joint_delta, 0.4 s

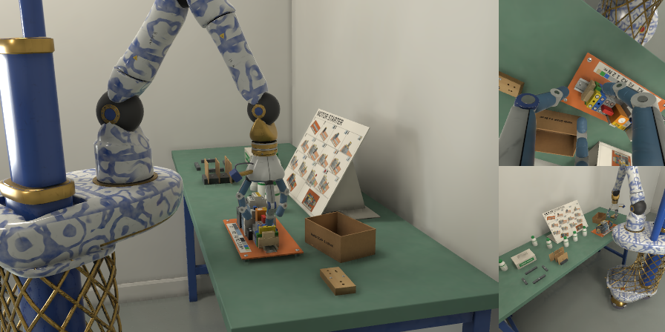R joints 60 27 -3 127 4 26 -121, 225 -321 106, 0 0 -100, 58 82 0, 63, tips 0 -31 147, 38 22 147, -38 22 146. Torso joints 547. Base. Camera -665 -1111 516, 71 67 -24, 68 -73 -2

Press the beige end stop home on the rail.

R471374493520481606539545t500468500i517509500m483510500 B500500500
